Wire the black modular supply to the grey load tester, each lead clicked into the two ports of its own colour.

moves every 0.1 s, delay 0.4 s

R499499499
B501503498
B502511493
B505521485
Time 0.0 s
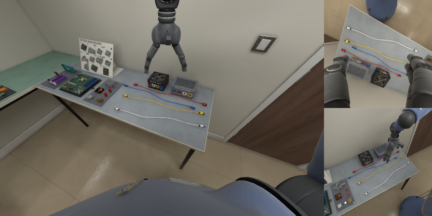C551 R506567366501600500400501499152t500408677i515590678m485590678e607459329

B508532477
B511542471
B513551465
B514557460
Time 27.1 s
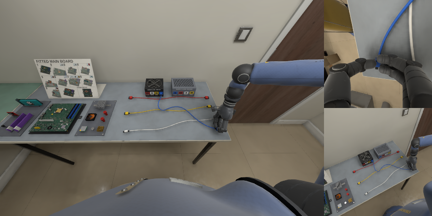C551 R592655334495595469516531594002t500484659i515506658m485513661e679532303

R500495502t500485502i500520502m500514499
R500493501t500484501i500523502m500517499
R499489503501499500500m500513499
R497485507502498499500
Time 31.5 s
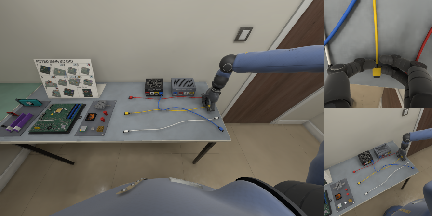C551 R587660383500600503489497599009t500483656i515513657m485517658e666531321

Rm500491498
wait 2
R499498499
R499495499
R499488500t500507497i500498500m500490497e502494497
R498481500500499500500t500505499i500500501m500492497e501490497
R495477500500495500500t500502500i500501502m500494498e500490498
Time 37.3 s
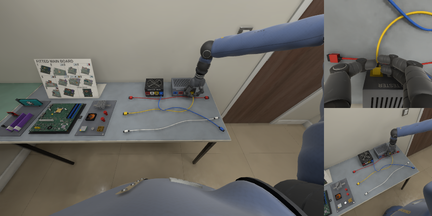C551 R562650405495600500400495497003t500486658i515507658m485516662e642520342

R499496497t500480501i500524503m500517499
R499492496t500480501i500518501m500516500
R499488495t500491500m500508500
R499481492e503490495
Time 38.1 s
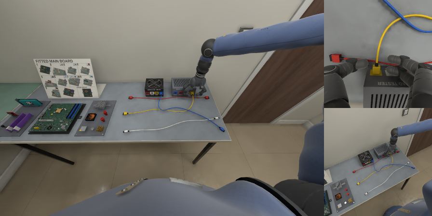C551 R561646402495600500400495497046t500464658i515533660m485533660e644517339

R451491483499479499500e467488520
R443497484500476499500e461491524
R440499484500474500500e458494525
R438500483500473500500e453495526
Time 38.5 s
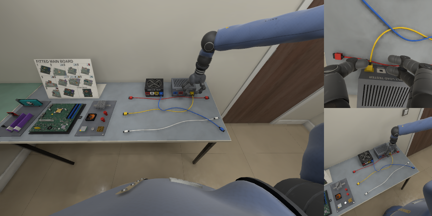C551 R555637397494600500401494487045t500465658i515533660m485533660e643512338

R439501483500473500500e450497525
R439501484500473500500e450498523
R439501484500474500500e450496520
R439501484501474501500e447497518
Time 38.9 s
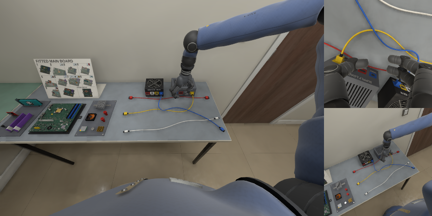C551 R532636390496600498412496452045t500465658i515533660m485533660e628507347

R439501484501473501500e445498516
R439501484501473500500e443498514
R439501484500473500500e442500512
R438501483500474501500e442500509
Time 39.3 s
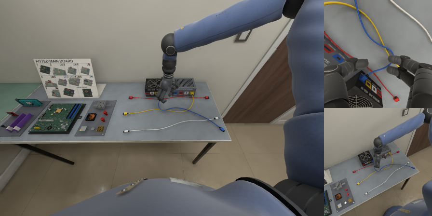C551 R506637383498600497437496422045t500465658i515533660m485533660e605504357

R439502483501474501500e442499506
R442504485501476501500e443501503
R446507486501479500500e446505502
R452513487501485501500e452511502
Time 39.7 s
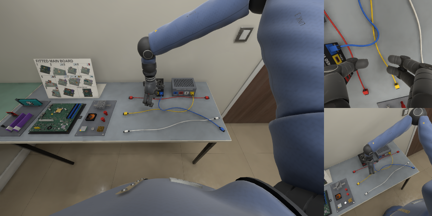C551 R481638377500600496473497404045t500465658i515533660m485533660e580502363

R457519488500491501500e458516503
R465522490500496501500
R472521492
R480517494
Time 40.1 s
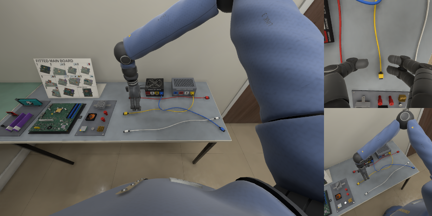C551 R458641371501600497506497400045t500465658i515533660m485533660e555502365

R487511496
R494504498
hold
R500499499
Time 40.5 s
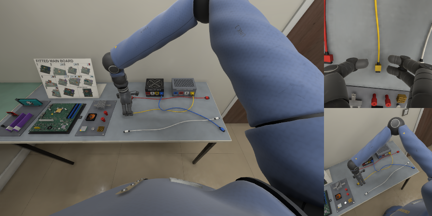C551 R444650367501600497511497401045t500465658i515533660m485533660e540509366

hold
hold
hold
R500499499
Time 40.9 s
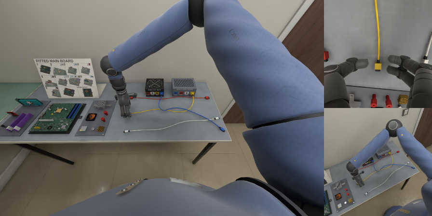C551 R441652367500600497511497401045t500465658i515533660m485533660e536512366

hold
hold
R500499499
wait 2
R498505498500499500500t500503500i500495500m500495500
R497511496500498500500
R497517495t500506500i500495500m500495500
R497518496500499499500t500502500i500499500m500499500
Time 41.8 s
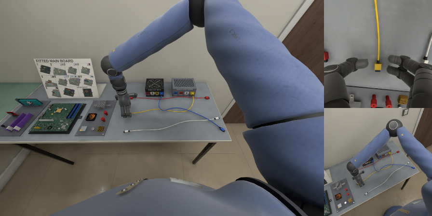C551 R442652367500600497511497401045t500465658i515533660m485533660e537512366

R498514498t500504499i500498499m500498499
R499507499t500499500i500499500m500499500
Rt500502500i500497499m500497499
Rt500505499i500494498m500494498
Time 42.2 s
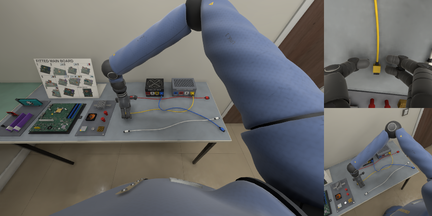C551 R441659365501600497513497401035t500470658i515528660m485528660e534517367

R499503499500500500500t500508498i500493498m500493498
hold
Rt500506500i500495500m500495500
R499501498500499500500t500504500i500496500m500496500
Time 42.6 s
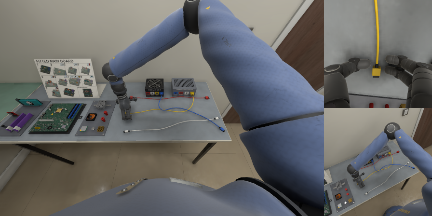C551 R441660366501600498513497401033t500471657i515527659m485527659e533517367

R499500498500498500500t500504500i500496500m500496500
Rt500504500i500495500m500495500
Rt500504500i500495500m500495500
Rt500504500i500495500m500495500
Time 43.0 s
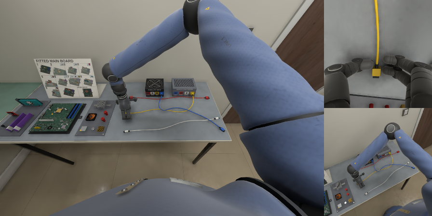C551 R441660366501600498513498401019t500478655i515520657m485520657e533518367

Rt500505500i500496500m500495500
Ri500496499m500494499
Rt500505499
Rt500505499i500497500m500493499
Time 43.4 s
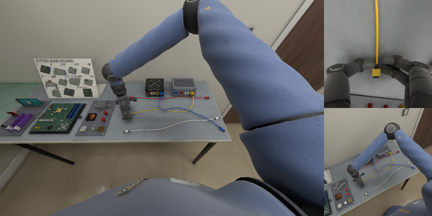C551 R440660365501600498515497401010t500483655i515515657m485516658e533517367

hold
Rt500505498i500498500m500492498
Rt500506498i500498500
Rm500491498
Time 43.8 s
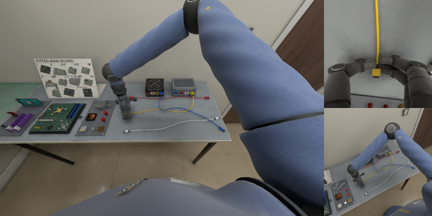C551 R440660365501600497515497401007t500484656i515511657m485516658e533517367

R499501500
hold
Ri500497499
R499500500
R499497500500501500500e499497499
R500490500
R501483500501502500500t500506498i500498500
R504478501501505500500t500503500i500500501m500493498
R509477503500509499500i500501501m500494498
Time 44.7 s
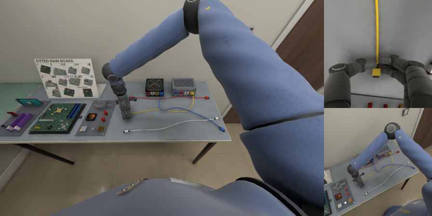C551 R440660365501600497515497401005t500485656i515509658m485516659e533517367

R516481507500515499500
R521486509500521500500t500504498m500493498
R525491511500525500500i500499500e532504505
R528493512500527499500t500505497i500498499m500492497e532504504
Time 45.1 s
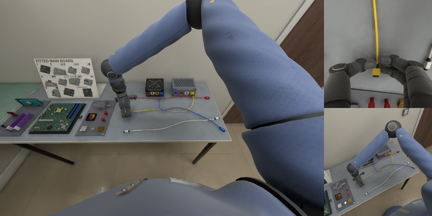C551 R441654366500600498511498401005t500485658i515509658m485516661e536513366

R529494513500528499500t500507497m500491496e531504503
R529495513500528499500t500508496i500497498e533506503
R529495512500528499500t500508496m500490495e532505502
R529495512500528499500t500509495i500496498m500489494
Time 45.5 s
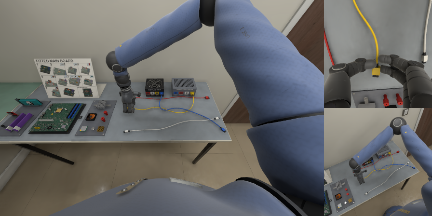C551 R450648370500600498483498401005t500485658i515509659m485515661e547511367

R528494513500528499500
R528495513500528499500
R528495513500528499500m500489495
R529495512501528499500e529504498
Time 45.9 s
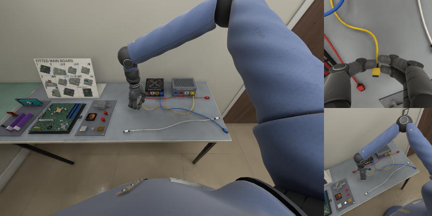C551 R462646375499600498445498417004t500485658i515508658m485515661e560513368

R528494512501527499500e528502497
R527495513500527499500e526504497
R523498514500524499500
R519503515500519499500
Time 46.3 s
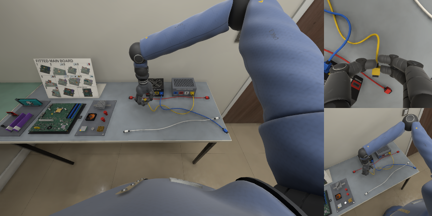C551 R476644382499600499413499451003t500486658i515508658m485515661e577515368

R512509515500512499500
R507513515500507500500
R502512513t500507496i500498499m500490496
R500509510501501500500t500505498i500499500m500492497
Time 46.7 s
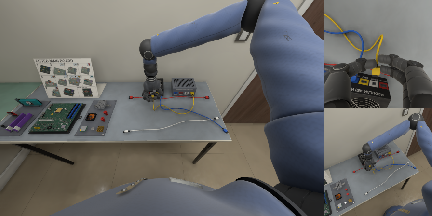C551 R486642387500600500402500483003t500486658i515508658m485515661e585516367

R499505505t500504498i500500501m500493497
R499502501
hold
hold
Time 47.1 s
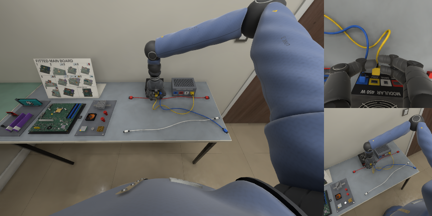C551 R490647394500600499400499495003t500485658i515508658m485515661e587521367

hold
R499500503500500499500
R499501507500500498500
R499502510
R499501512501501499500
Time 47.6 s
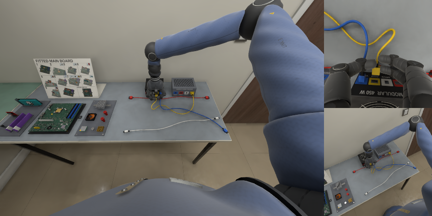C551 R490649395500600500400500496004t500485659i515509659m485515662e587522368

R500500510501501499500t500505497i500499499m500492496e493498501
R500499508t500506497i500498499e494499501
R499499507501499500500t500507496i500497498m500491496
R499500507502499500500t500508495m500490495
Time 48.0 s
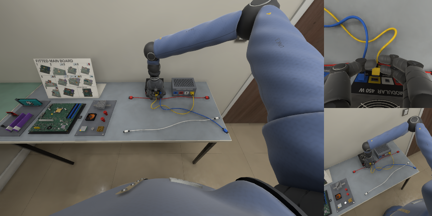C551 R490650398501600499400501496004t500485659i515509659m485515662e584523368

R499501507t500509495i500496498m500489495
R499501506502500500500t500509495i500495498
hold
R499500504
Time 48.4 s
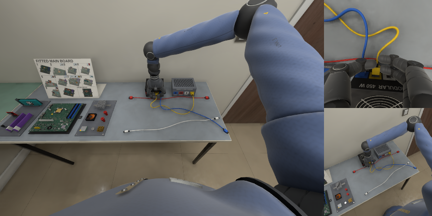C551 R490650402502600500400502497004t500485659i515509659m485515662e582522369

hold
hold
R499500503501500499500
R499500504501501497500
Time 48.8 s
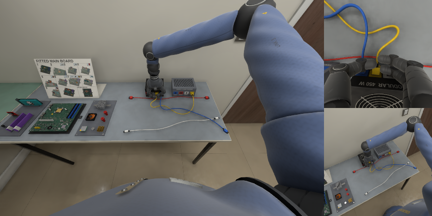C551 R490650403503600503400503497003t500486658i515508658m485515662e582522369

R498500506500501495500
R498499507500501495500
hold
hold
R499500504500500499500
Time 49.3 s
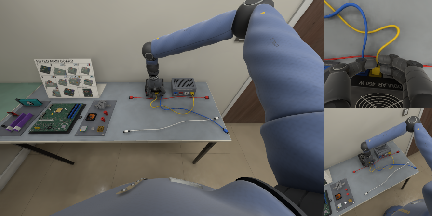C551 R490650404505600503400505498003t500485658i515508658m485515661e579522369

R499499502
hold
R499499502500500500500
hold
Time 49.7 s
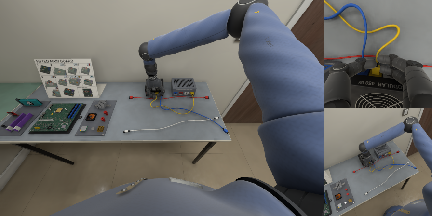C551 R490650404509600503400509499003t500485659i515507658m485514661e575521370

hold
R499500501t500508496i500499499m500492496
R499499500t500498499i500509501m500502498
R499498499t500487501i500520502m500513499
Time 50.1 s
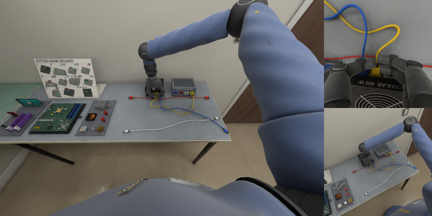C551 R490650404510599504400510499003t500485659i515507658m485514661e575521370

R499497497t500483500i500522502m500516499
R499493496t500483500i500517501m500515500
R499489495t500488500m500508500e500491498
R499481492t500497500m500503500e494476495
R501475488500501500500t500501500i500501500e499468492
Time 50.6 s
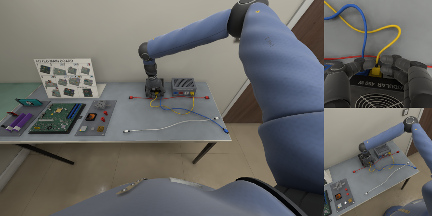C551 R490650403510599504400510499025t500475659i515523660m485524660e576521369

R507471483500506500500e510475492
R515474480499512500500e522487493
R520483482499515501500e525497495
R521492485499515501500e526502496
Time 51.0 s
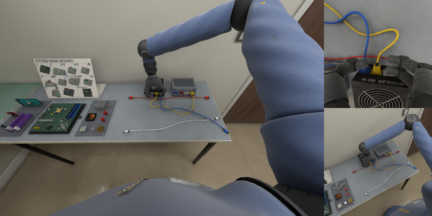C551 R490645401510599504401510499043t500465659i515531660m485531660e575516368

R520497486499515501500e525504496
R520497486499516500500
R522497486500517500500
R523499486500518500500e524497493
